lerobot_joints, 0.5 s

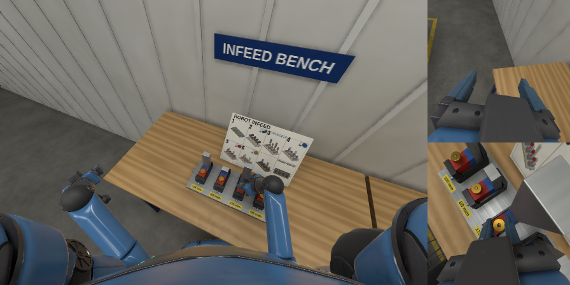R joints 2 -17 125 20 -85 -40, 405 -151 107, 38 33 -87, 65 -76 0, 27. L joints 43 -10 138 0 -75 4, 393 507 265, 58 55 -60, 71 -70 5, 94. Torso joints 783. Base. Camera 105 -2 851, 61 -2 -80, -3 -100 0
{"right_j1.pos": 2.1, "right_j2.pos": -17.4, "right_j3.pos": 125.0, "right_j4.pos": 20.0, "right_j5.pos": -85.1, "right_j6.pos": -40.4, "right_grip.pos": 29, "left_j1.pos": 43.0, "left_j2.pos": -9.7, "left_j3.pos": 137.6, "left_j4.pos": -0.1, "left_j5.pos": -74.6, "left_j6.pos": 3.8, "left_grip.pos": 100, "t1.pos": 782.6, "forward.pos": 0.0, "left.pos": 0.0, "turn_left.pos": 0.0}

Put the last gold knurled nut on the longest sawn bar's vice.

{"right_j1.pos": 2.1, "right_j2.pos": -17.9, "right_j3.pos": 123.4, "right_j4.pos": 20.1, "right_j5.pos": -83.1, "right_j6.pos": -41.1, "right_grip.pos": 0, "left_j1.pos": 43.0, "left_j2.pos": -9.7, "left_j3.pos": 137.6, "left_j4.pos": -0.1, "left_j5.pos": -74.6, "left_j6.pos": 3.8, "left_grip.pos": 100, "t1.pos": 782.6, "forward.pos": 0.0, "left.pos": -0.1, "turn_left.pos": 0.0}
